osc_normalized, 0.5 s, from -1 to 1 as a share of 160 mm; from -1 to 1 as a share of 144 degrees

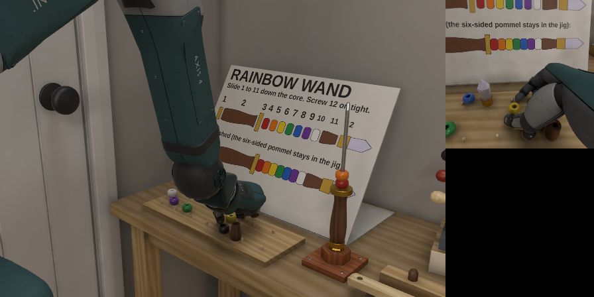R 673 -63 27, 48 41 -78, 65 -76 0, 17, tips 15 25 125, 15 69 125, 6 44 74. Camera -128 -325 434, 90 32 -31, 33 -94 0

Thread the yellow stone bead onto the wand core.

[0.003, 0.001, -0.008, 0.000, 0.000, 0.000, 0.82, 0.003, 0.038, 0.000, 0.002, -0.027, -0.002, 0.000, 0.000, 0.000]
